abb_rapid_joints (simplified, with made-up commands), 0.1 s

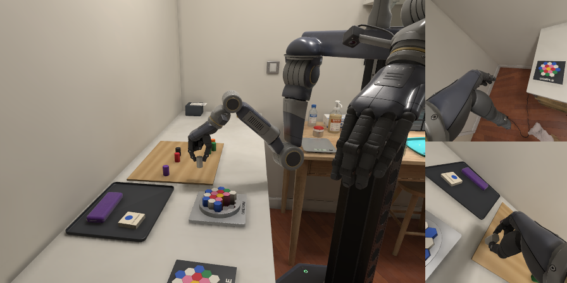R joints -5 14 32 119 -15 -94 7, 412 -376 111, 1 0 -100, 75 -66 1, 8, tips 15 30 124, 16 62 125, 6 45 63, -10 41 57, -22 41 51. L joints 44 88 -52 89 62 -98 33, 559 240 353, 0 0 -100, -100 0 0, 96, tips 15 12 123, 21 -106 124, 4 -106 125, -13 -107 122, -28 -104 102. Torso joints 601. Base. Camera 957 401 522, -58 -74 -34, -79 62 -1
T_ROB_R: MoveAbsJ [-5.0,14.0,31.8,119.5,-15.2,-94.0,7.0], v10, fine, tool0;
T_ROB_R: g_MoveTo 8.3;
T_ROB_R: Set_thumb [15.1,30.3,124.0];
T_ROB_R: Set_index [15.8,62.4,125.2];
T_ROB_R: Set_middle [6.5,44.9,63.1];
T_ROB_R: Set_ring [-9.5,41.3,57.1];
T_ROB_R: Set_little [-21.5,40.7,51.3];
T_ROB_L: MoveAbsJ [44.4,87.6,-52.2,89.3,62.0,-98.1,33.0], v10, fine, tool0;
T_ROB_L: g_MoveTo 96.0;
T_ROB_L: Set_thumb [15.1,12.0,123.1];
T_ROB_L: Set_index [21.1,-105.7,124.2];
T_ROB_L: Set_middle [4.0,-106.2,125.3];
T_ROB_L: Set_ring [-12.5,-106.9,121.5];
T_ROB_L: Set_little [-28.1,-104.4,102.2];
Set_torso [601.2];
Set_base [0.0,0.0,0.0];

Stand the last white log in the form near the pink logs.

T_ROB_R: MoveAbsJ [-10.8,11.6,27.5,121.6,-15.5,-95.3,10.4], v400, fine, tool0;
T_ROB_R: g_MoveTo 0.0;
T_ROB_R: Set_thumb [15.4,40.0,121.7];
T_ROB_R: Set_index [17.0,52.0,122.0];
T_ROB_R: Set_middle [6.4,45.1,63.1];
T_ROB_R: Set_ring [-10.5,42.2,56.1];
T_ROB_R: Set_little [-21.5,41.7,50.4];
Set_base [0.0,0.1,0.0];
